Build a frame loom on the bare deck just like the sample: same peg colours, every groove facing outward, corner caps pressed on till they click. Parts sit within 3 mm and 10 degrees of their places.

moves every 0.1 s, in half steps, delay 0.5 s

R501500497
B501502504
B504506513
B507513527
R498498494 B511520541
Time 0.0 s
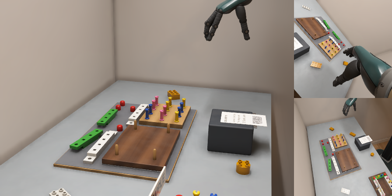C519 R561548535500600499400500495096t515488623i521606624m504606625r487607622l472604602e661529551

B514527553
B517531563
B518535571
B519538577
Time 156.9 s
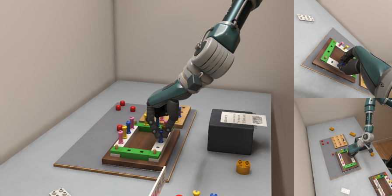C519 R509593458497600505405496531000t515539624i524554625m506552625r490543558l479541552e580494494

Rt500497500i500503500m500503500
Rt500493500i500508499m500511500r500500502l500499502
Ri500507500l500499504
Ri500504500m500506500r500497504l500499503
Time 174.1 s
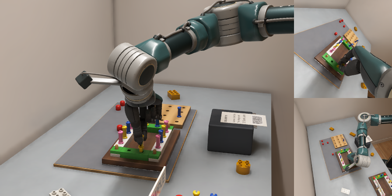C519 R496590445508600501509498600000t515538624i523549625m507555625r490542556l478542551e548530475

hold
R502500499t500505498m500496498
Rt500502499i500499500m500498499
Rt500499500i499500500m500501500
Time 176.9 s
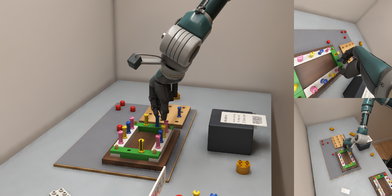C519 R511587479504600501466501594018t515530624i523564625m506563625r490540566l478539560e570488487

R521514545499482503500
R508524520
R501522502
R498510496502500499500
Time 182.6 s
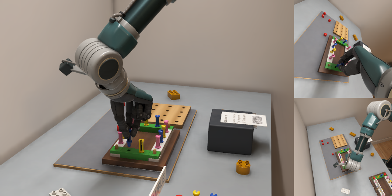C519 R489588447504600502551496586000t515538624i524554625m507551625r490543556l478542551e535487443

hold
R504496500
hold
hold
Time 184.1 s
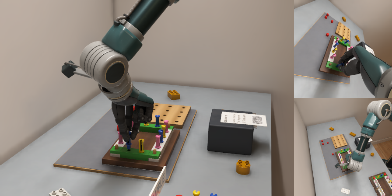C519 R489589447501600503547497588000t515537624i524554625m507551625r490542558l479541552e535487443

R502506499
R503504501
hold
hold
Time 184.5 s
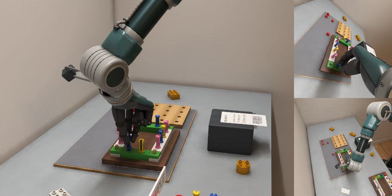C519 R489591447501600503547497588000t515537624i524554625m507551625r490542558l479541552e534488442

Ri499497499m500499500
Rt500502499i500499499m500499500
Rt500499500i500501500m500500499
Rt500499500m500501500
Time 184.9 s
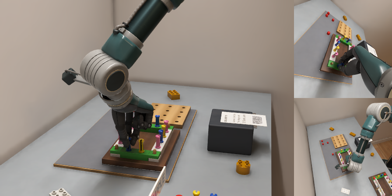C519 R489593447501600503547497588000t515537624i524554625m507551625r490542558l479541552e534489442

Rt500498500i500502500m500502500
Rt500498500i500502500m500503500
Rt500496500i500504500m500505500
Rt500496500i500506500m500509500r500500502l500498502
Rt500498500r500500504l501498503
Rl501498503
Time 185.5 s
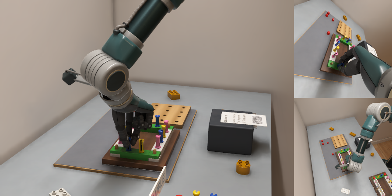C519 R489593447501600503547497588002t515536625i524555625m507552625r490542558l479541552e534489442

Rr500500503l501499503
R502490499l500500502
R502478499r500500502l500500502
R504468498r500500502
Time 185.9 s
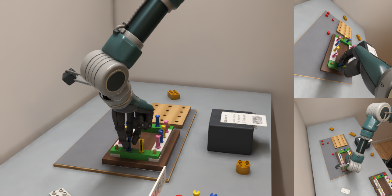C519 R489593447501600503547497588013t515532625i524560625m507559625r490542559l478540554e534489442

R504468500l500500502
R504476500r500499501
Rr500499501
hold
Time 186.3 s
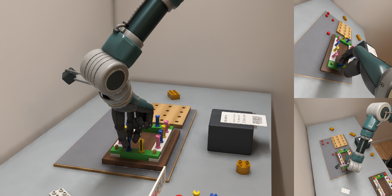C519 R489592447501600503547497588015t515532625i524562625m507562625r490542563l479539557e534489442

Rr500499501
hold
Rt500498500i500503501m500499499
Rt500487502i499516503m499490491
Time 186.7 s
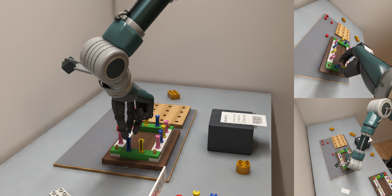C519 R489586447501600503547497588015t515532625i524562625m507562625r490541565l479539559e536485444

Rt500471502i497529502m499482473
Rt500467500i494533499m499484460
Rt500470496i495527496m501493466
Rt500482496i494514496
Ri496506498m501499493
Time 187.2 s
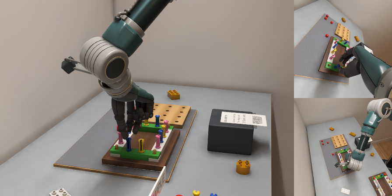C519 R489587447501600503547497588020t515528625i524568627m506558622r490540566l479539559e536485444

Rm500500495
Rm500501496
R503498501t500507502i500498501
R500498511500496500500t500513502i500492502
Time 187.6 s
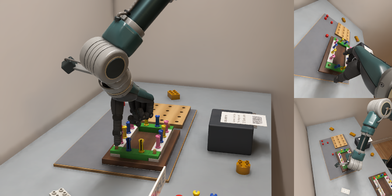C519 R489587447501600503547497588064t515494625i518602625m506543581r490540566l479539559e536485444

R499498524500492500500t500515501i500489502
R494498548498486501500t500511500i500489501
R491498571498480501500t500508499
R488498590498476501500t500511500i500498498e517504545
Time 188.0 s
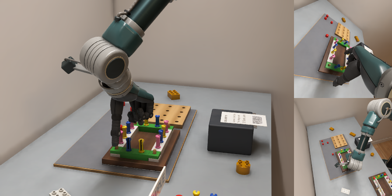C519 R489587447501600503547497588071t515488623i515606624m506543575r490540566l479539559e536485444

R485498599498472501500t500513500i500495499e519504546
R482498603498470501500t500512500i500491499
R483498605498470501500t500509500i500489500
R484498602500470500500t500508500i500489500
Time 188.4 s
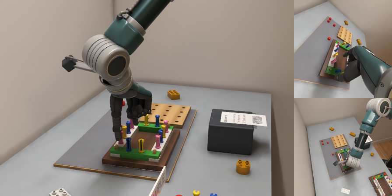C519 R487586454501600503540497592047t515505625i515591627m506544574r490540566l479539559e537485447

R486498597500472500500t500501500i500488500e518514538
R489498578501478502500t500502500i500493500
R493500555501484502500t500503500i500494500
R498514531501490502500t500503499i500497499
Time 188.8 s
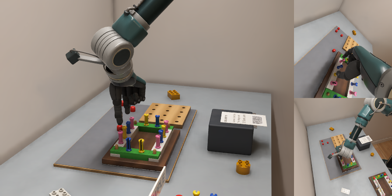C519 R483587477500600500519500598028t515520625i515581625m506544574r490540566l479539559e543486460

R502530514t501508498i501492498m500500497r500500498l500501498
R502540504t500502500i500498500m500500499r500501500l501500500
R503540501t500504500i500496500m500500499r500500499l500500499
R504534500t500505499i500495499m500500497r500500497l501500497
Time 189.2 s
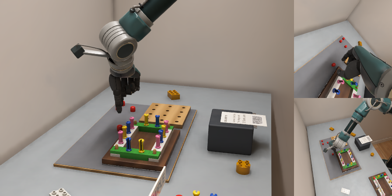C519 R481587492500600500503500600019t515523625i515571626m506544574r490540566l479539559e546487465

R504528500t500497500i499502500m500500502r500500501l500500501
R504514498i499504501m500500502
Rr500500502l500500502
Rm500500501
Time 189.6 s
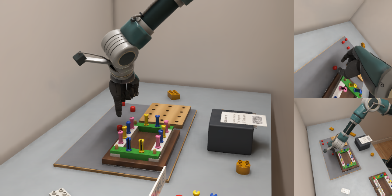C519 R480593495500600500500500600011t515528624i516566625m506543573r490540565l479539559e546492467

hold
hold
hold
R501506497
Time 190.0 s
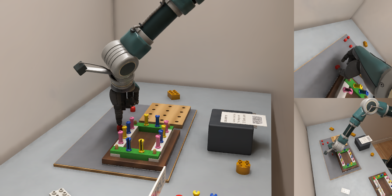C519 R480598495500600500500500600013t515527624i515567625m506543574r490540566l479539559e545496468

R501516497e495518498
R504524498
R504524498
R504516498
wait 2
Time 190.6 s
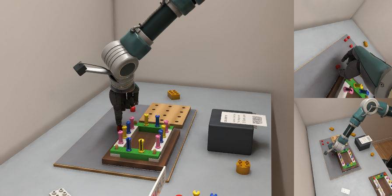C519 R480599495500600500500500600015t515526624i515568626m506543574r490540566l479539559e545497468

hold
hold
hold
R504496498
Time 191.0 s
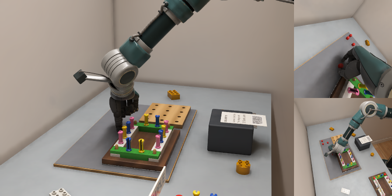C519 R480604495500600500500500600015t515526624i515568626m506543574r490540566l479539559e543500468

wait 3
Rt500504501i500494500
hold
Rt500505500i501494500
Rt500506500i501494500
Rt500506500i501494500
Rt500501500i500497500
Rt500505498i500495498m500500499
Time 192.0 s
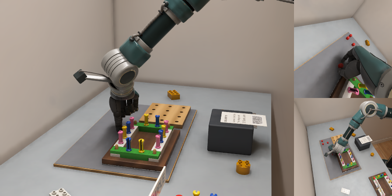C519 R480603495500600500500500600012t515527625i515565626m506543574r490540566l479539559e543500468

R504498500t500508497i501492497m500500497r500500497l500500497
R504488500l501500497
R506472500t501509498i501491498m500500497r500500497
R504446498m500500497r500500497l501501498
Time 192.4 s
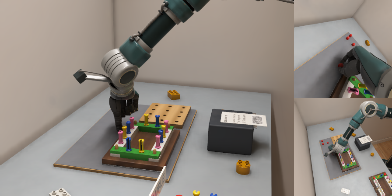C519 R480603495500600500500500600005t515532625i516560626m506543574r490540566l479539559e543500468

R505424496m500500497l500500498
R504418483500494500500m500500497r500500497l500500498e515442489
R505434461499486498500e509446481
R505458429499476498500m500500497r500501498l500501498
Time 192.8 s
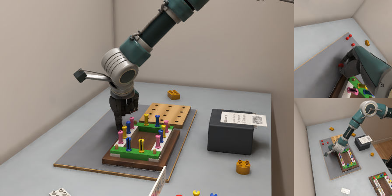C519 R480602495500600500500500600004t515532624i516559626m506543572r490540563l479539557e544500468

R507482397500466500500
R509496375500460500500
R509500366500456500500m500501498r499501499l500501499
R510498372498458501500e490480465
